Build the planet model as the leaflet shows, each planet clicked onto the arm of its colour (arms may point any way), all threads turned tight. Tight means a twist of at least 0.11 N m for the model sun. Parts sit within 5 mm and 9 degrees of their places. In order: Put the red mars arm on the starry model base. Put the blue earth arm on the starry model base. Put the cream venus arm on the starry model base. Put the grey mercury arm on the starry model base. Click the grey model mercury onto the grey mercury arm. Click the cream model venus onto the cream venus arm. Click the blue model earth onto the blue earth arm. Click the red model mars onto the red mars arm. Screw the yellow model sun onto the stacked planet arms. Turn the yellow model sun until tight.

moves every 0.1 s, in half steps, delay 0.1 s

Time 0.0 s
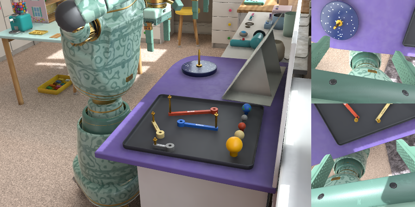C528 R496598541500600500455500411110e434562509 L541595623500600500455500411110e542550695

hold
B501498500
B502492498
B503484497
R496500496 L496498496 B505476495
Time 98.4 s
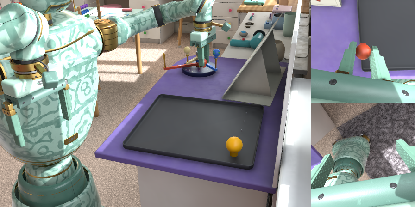C528 R436597410500600500441500419110e360564386 L536626566503600500441502419024e486589619

L446494599500526500500e421504542
L446494599500526500500e424516534
L445494601502526498500e431522525
L445494603502528498500e434524519
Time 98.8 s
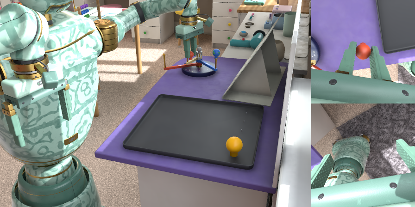C528 R436597410500600500441500419110e360565386 L525626588503600500427502432024e464589630

L443496603502528500500e438518514
L445498601502526500500e449510507
L447496601502526498500e455514503
L445496603502526498500e466518501
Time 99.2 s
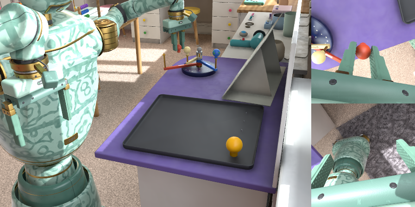C528 R436597410500600500441500419110e360564386 L514626609503600500415503448024e442591635

L445496603502526498500e478520500
L445500603502526498500e490528499
L453516588502524498500e508536499
L465540565502526500500e524552500
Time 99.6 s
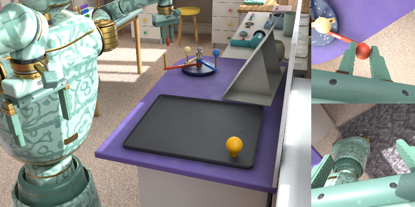C528 R436597410500600500441500419110e360564386 L503625631504600500406504466024e426594634

L478550538502524500500e542564500
L488546517502518498500e550560501
L494530503500510498500
L496512500
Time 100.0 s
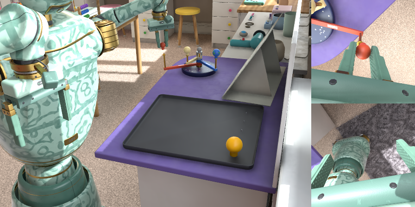C528 R436597410500600500441500419110e360564386 L499635640504600501402504483024e421604632

hold
hold
hold
L495504508
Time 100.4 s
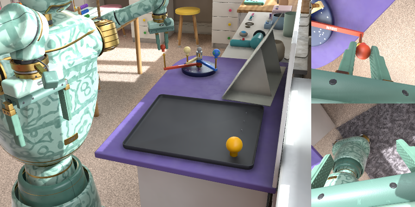C528 R436597410500600500441500419110e360565386 L499636640504600501401504484024e421605632

L496510516
L499512514
L497512510
L496510504
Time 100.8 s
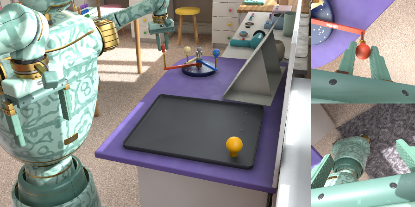C528 R436597410500600500441500419110e360565386 L499638643504600501401504484024e422606632

L496508498500500498500
L498508496
L498508496
L496508496
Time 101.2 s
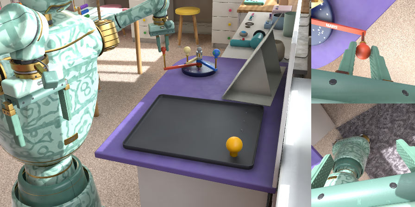C528 R436597410500600500441500419110e360565386 L499640643505600501401505484024e422608631

L496508498
hold
L496504500
hold
hold
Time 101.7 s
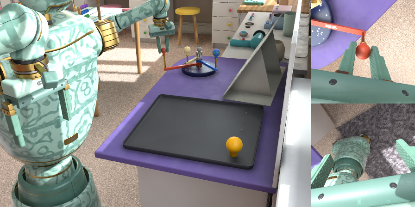C528 R436597410500600500441500419110e360565386 L499641643504600501401504484024e422609631

L496510500498500496500
Re571472509 L494520499499500494500e551546497
L494524497501500492500
L496526498501500492500
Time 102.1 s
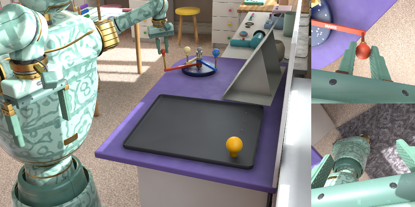C528 R436597409500600500441500419110e360565386 L499643642507600502402508484024e421613630

L498524500
L498524500
L500522500498500498500
hold
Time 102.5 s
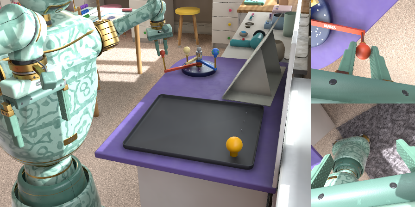C528 R436597409500600500441500419110e360565386 L498644642509600503402510484024e420616629

L504508500496500502500
L504496500495500506500
L504490500497500506500
L504486500498498504500
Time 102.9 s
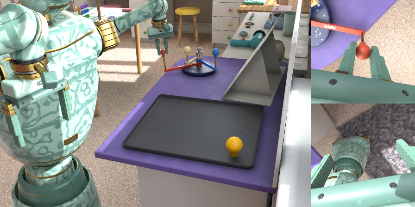C528 R436597410500600500441500419110e360565386 L499643643506600501401506484024e421613630

L504486498497498508500
L504490498497500510500
L502494498
L500500500498500502500
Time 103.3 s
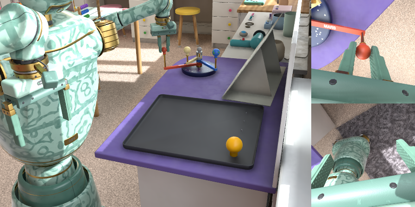C528 R436597410500600500441500419110e360565386 L500640643499600500401499484024e424605632

L498502500
hold
L498502498500500500537
hold
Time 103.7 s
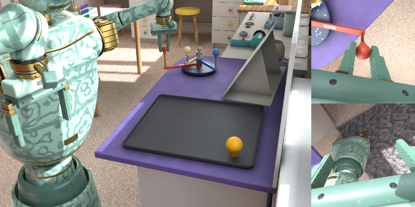C528 R436597410500600500441500419110e360565386 L500640643498600500401498484024e425604632

hold
hold
L494498499
L494480499
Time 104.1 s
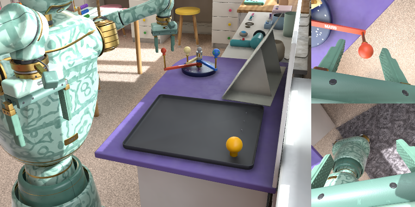C528 R436597410500600500441500419110e360565386 L501640643498600500401498484061e425604633

L496460496
L499440486498496498500
L503432470498490498500
L512454439498486500500
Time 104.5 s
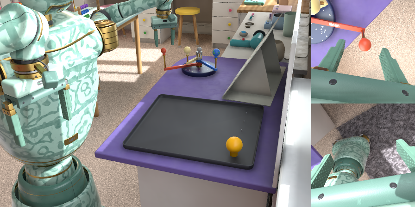C528 R436597410500600500441500419110e360565386 L501630641498600500402498482061e425596633

L523482410498484500500
L529498394498482500500e592484507
L529502390498482498500e600492506
L529504390498482498500e606492503
